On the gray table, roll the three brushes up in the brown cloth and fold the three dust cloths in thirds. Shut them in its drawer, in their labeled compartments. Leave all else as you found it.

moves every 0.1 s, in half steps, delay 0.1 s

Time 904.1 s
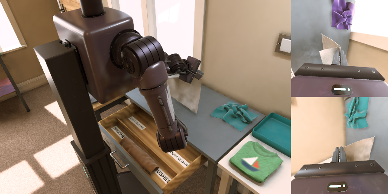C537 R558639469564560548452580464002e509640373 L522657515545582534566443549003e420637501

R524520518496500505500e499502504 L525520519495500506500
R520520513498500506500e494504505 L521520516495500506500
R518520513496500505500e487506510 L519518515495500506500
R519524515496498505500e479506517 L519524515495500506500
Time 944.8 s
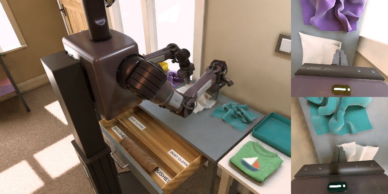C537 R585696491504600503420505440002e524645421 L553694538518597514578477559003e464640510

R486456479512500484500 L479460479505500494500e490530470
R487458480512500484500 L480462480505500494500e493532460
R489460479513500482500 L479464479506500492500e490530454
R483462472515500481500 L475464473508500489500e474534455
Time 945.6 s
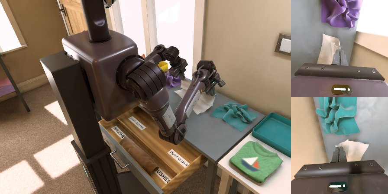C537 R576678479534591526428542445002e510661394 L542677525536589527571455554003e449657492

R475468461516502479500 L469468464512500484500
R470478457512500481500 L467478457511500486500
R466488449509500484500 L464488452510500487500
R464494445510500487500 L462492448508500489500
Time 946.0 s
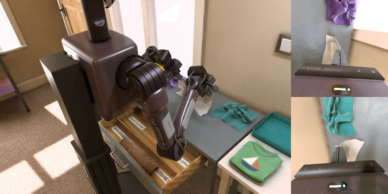C537 R570673471545583534434556450002e508662380 L536672517545583534566444550003e439659494

R463494447510500487500 L462494448508500489500
R466492446508502489500 L463494449510500487500
R468494450508502489500 L465496453508500489500
R480498470 L476500472
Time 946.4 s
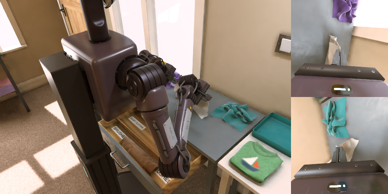C537 R562671459552576539439565455002e509657357 L528670505552576539560434546003e426656508

R494500488 L492502491501500498500
hold
hold
L496498502
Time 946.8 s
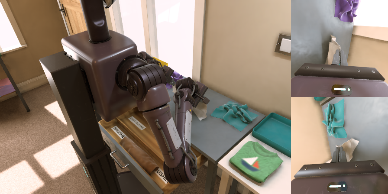C537 R561671457553574540440567456002e513652349 L527671503553574540559433545003e424652513

hold
hold
hold
L499500502
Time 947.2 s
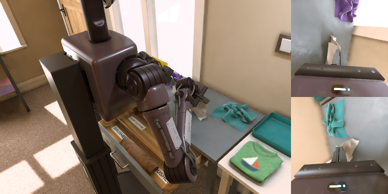C537 R560671457553574540440567456002e513652349 L526670503554574540559433545003e424653513

hold
hold
hold
hold
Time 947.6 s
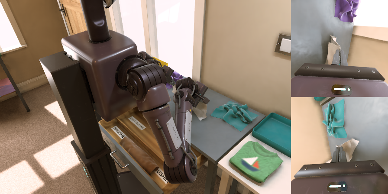C537 R560671457553574540440567456002e513652349 L526670503554574540559433545003e424653513

hold
hold
hold
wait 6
B498499500
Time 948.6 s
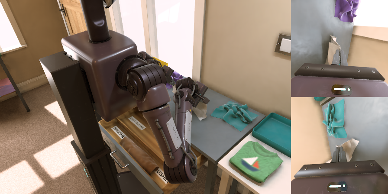C537 R561671457553574540440567456002e513652349 L526670503554574540559433545003e424653513

B490497500
B478494500
B466491499
B456489499
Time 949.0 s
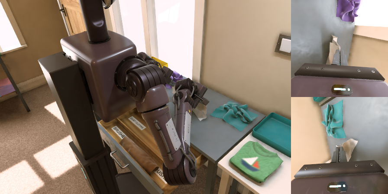C537 R559672454553575540440566455002e510652345 L524671500553575540560434545003e421653509

B448486499
B442485499
B439484499
B440484498
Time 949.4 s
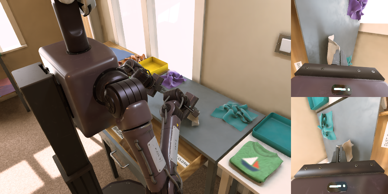C537 R541671432553574540440567456002e491651321 L507670478554574540559433545003e403653486

B442484498
B447486499
B454488500
B463490499
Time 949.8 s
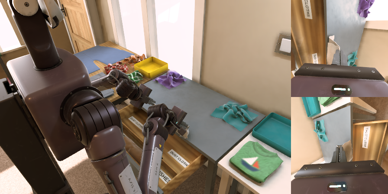C537 R526671411554574540440567456002e476652302 L492670457554574540560433544003e388652467

B473493499
B485496500
hold
hold
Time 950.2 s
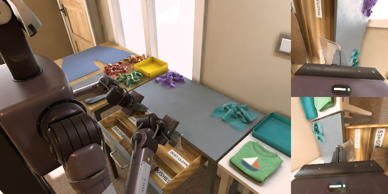C537 R519671403554574540440567456002e470652296 L485670449554574540560433544003e383652461

hold
hold
hold
hold
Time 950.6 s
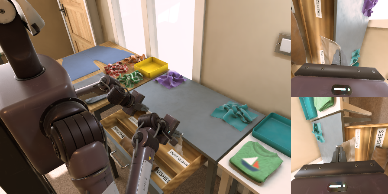C537 R520671404554575540440567456002e471652296 L486671450554574539560433545003e383653461

hold
hold
L500500500
L498498499
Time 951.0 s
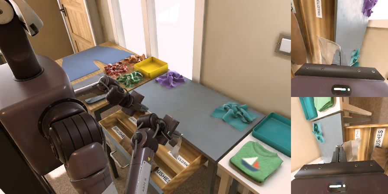C537 R520671404554574540440567456002e471652296 L486671450554574539560433544003e384652461

hold
hold
hold
R497498500
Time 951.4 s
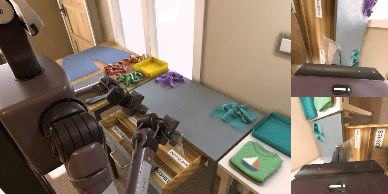C537 R520671403554574540440567456002e471652296 L486670449554574540560433544003e384653461

hold
hold
hold
hold
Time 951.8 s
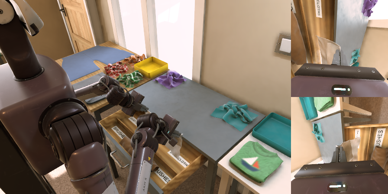C537 R520671404554574540440567456002e471652296 L486670449554574540560433544003e384653461

hold
hold
hold
hold
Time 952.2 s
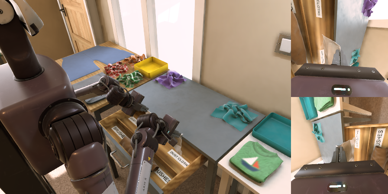C537 R520671404554574540440567456002e471652296 L486670449554574540560433544003e384653461

hold
hold
hold
hold
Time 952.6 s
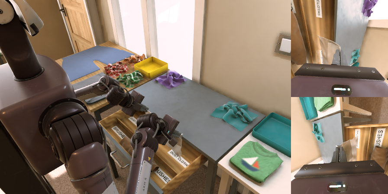C537 R519671404554574540440567456002e471652296 L486670449554574540560433544003e384653461

hold
hold
hold
hold
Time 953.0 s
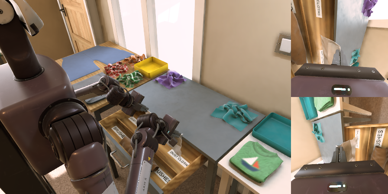C537 R519671404554574540440567456002e471652296 L486670449554574540560433544003e384653461

hold
hold
hold
hold
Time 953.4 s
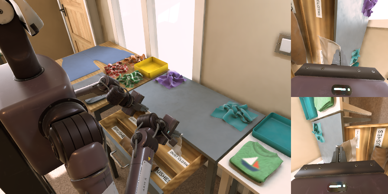C537 R519671404554574540440567456002e471652296 L486670449554574540560433544003e384653461

hold
hold
hold
hold
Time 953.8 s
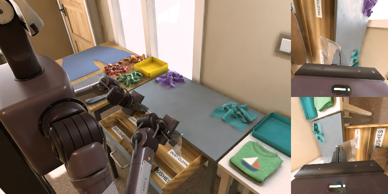C537 R519671404554574540440567456002e471652296 L486670449554574540560433544003e384653461

hold
R494512495496500505500 L492510497496500505500
R487526490493500510500 L486520492493500510500
R484530491493500510500 L483524490493498510500
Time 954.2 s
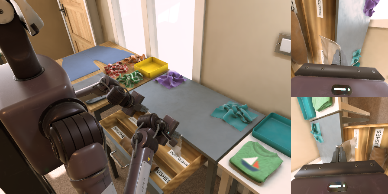C537 R518674403551578538437563454002e466654298 L485673449551578537562437546003e382656455

R487528490493498510500 L484524491493498510500
R487530490492498511500 L486524492493500512500
R486530492492500511500 L484524491493500512500
R486528492490500510500 L483524490493498510500
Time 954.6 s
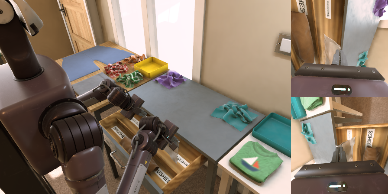C537 R516681401544583534433555450002e457658302 L482678446544584533567445550003e381660444

R486528492490500510500 L484524491493498510500
R490528493492500511500 L488526493492500511500
R494530495492500511500 L492528494492500511500
R494530495492500511500 L495528496492500511500
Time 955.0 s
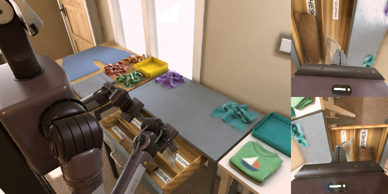C537 R514688400536589528429546447002e451660308 L479685445537589527571454554003e381663435

R497528498491500508500 L497528500493500510500
R505524504494500508500 L504524505495500506500
R514518511496500505500 L513520512496500505500
R518516516498500503500 L519518514496500505500
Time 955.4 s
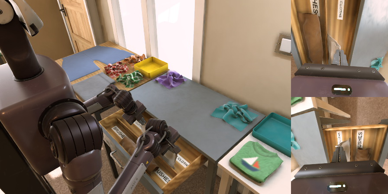C537 R514693400531592524427539445002e449661312 L480690446532592524573460555003e383663432

R519518514 L518516513
R519518512 L518516513
R516518512501500498500 L516518512502500497500
R516518512502500497500 L515518514504500495500
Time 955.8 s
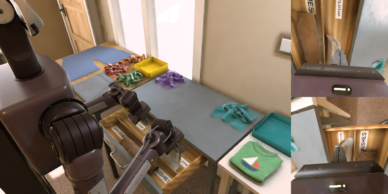C537 R519698404530592523426538444002e452663318 L485694449531592523574461555003e387662439

R516518512504500495500 L515520514
R516518512504500495500 L515518514502500497500
R516518512502500497500 L516518512504500495500
R516518512502500497500 L516520512
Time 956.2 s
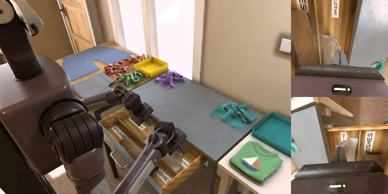C537 R523702407533591525427541445002e455663318 L489699452533591526572458555003e387658451

R518518513504500495500 L515520514502500497500
R518518513505500494500 L515518514505500494500
R516518512506500492500 L516516512507500490500
R516518512507500490500 L516518512507500490500
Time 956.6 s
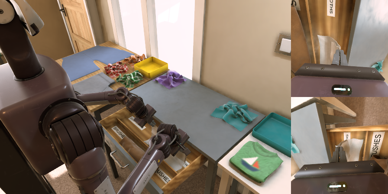C537 R527706410536589528429545446002e458662318 L493703455536589528571454554003e388654458

R516518512507500490500 L516518512506500489500
R516516512507500490500 L515518514506500489500
R516516512507500490500 L515516514507500490500
R516518512507500490500 L516516512507500490500
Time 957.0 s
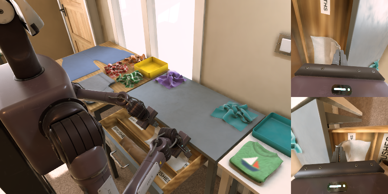C537 R531711413543584533433554449002e463661316 L497708458543584533567446551003e390646469

R516516512507500490500 L516516512507500490500
R508508506505500494500 L510508507
R502502501
hold
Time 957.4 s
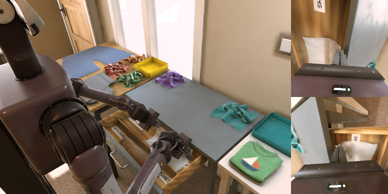C537 R534713415547581535435559451002e465661316 L500710460547581535564441549003e392644472

L497500498
hold
hold
hold
R500500500
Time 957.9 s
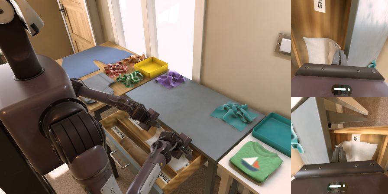C537 R534713415547581535435559451002e465661316 L499710460547581535564441549003e392644472

hold
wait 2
R492506494498500503500 L494508495499502502500
R487514488496500505500 L489516492496502505500
R484518485495502506500 L486520492495500506500
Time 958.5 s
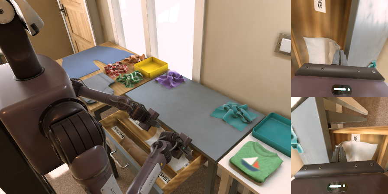C537 R533714414545582535435557450002e464661316 L499712459546582534566443549003e392644471

R481518486494502508500 L486520492494500508500
R482516487494500508500 L486520489494500508500
R485514486494500508500 L486518489494500508500
R484514485493500510500 L486518489494500511500
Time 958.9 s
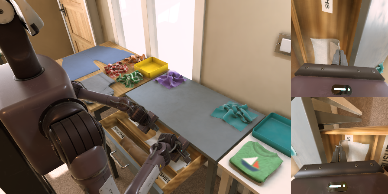C537 R530718412541585531431552449002e463661316 L496716458542585531568448551003e391646469

R482514487493500510500 L486518489494500511500
R482516487491500508500 L484516491493500510500
R482516487490500510500 L483518490492500511500
R481516486489500514500 L481520486489500514500
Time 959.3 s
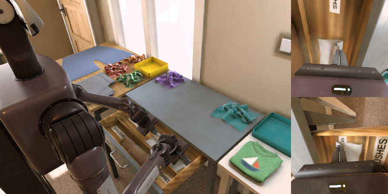C537 R526722409535590526428544446002e461662317 L493720455535590526572456554003e391649465

R478516483487500518500 L478522483488498516500
R476518482487500518500 L476522482487498518500
R478516483487500518500 L476522482487500518500
R482514484488500516500 L481518486489500514500
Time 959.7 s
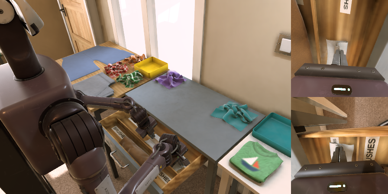C537 R522726406524595518424530443002e458663322 L489725452524595518576470557003e393653458

R485512486490500513500 L484514488492500511500
R487510490492500511500 L484512491493500510500
R487508490491500508500 L486512492494500511500
R492504494494500505500 L492506494
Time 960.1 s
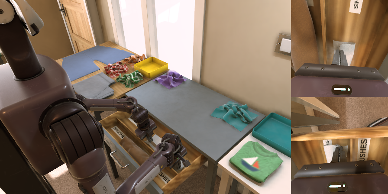C537 R518729403513599510421516441002e455664327 L485729449514598511579482559003e396656452

L497500498499500502500
hold
hold
R497500498503500500515 L498500499500500500514
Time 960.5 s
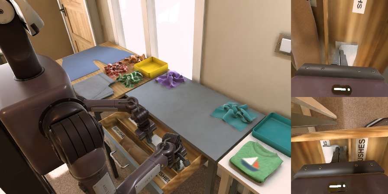C537 R517729403511599508421514440002e456664328 L484729449512599509579484559003e396656452

R498500496503500500509 L498500499500500500508
L498498499501500498500
L497498498502500497500
R497496500 L495496496504500495500
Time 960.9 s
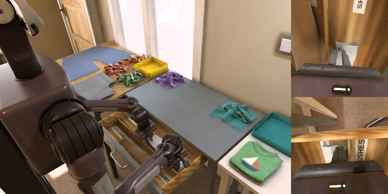C537 R517730402511599509421515441002e455664327 L484730449513599510579484559017e396656452

R496494499 L494494495504500495500
R495486496502500497500 L492484494
R494476495505500494500 L489476492502500497500
R492462494505500494500 L490462490
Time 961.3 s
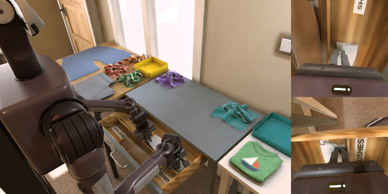C537 R517727402513599510421517441011e453663325 L483727448516598512578480559011e392656453

R492452494505498494500 L490454493
R496454495 L495456496
R498464496501500498500 L497462498
R498466499 L497464498
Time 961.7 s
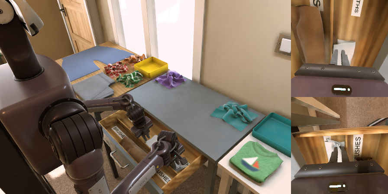C537 R516719401516598513422521441011e451663323 L482719447517598513578479559011e391658449

R497468498 L497468498
R497480498 L498480499
hold
R499498502
